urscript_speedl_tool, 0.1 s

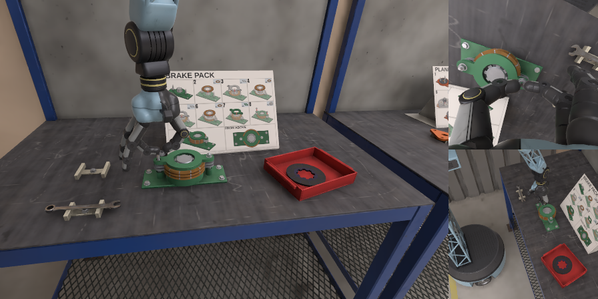R -162 337 580, 0 100 1, -89 0 -45, 5, tips 0 -18 158, 30 94 176, 0 11 160, -30 94 176. Base. Camera 447, 2 49 87, 100 -4 0

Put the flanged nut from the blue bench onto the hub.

speedl(in_tool([-0.066, 0.007, 0.027, -0.01, 0.01, -0.32]), a=5)
rq_move(255)
set_thumb([0.000, 0.000, 0.000])
set_index([0.000, 0.000, 0.000])
set_middle([0.000, 0.000, 0.000])
set_ring([0.000, 0.000, 0.000])
set_base([0.000, 0.000, 0.00])
